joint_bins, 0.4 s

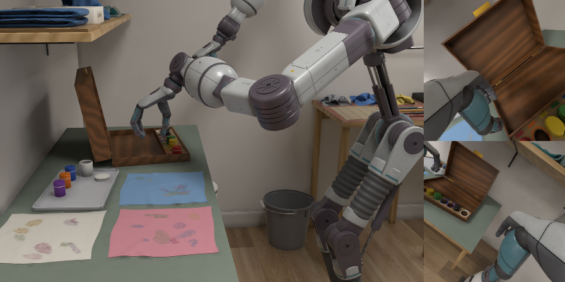R joints 11 124 -31 123 35 -9 81, 518 -528 209, -1 0 -100, 100 9 -1, 62, tips 21 2 153, 21 114 155, 8 55 93. L joints 77 29 -70 102 28 -82 66, 748 6 112, 1 1 -100, -100 0 -1, 48, tips 21 -23 153, 30 -92 155, 6 -92 154. Torso joints 498. Base. Camera 712 1601 553, -10 -95 -29, -99 11 0

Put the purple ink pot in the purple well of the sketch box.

128 128 128 128 128 128 128 133 128 128 128 128 128 128 128 128 128 132 148 136 108 148 157 97 107 128 128 128 128 128 128 128 128 128 128 128 128 128
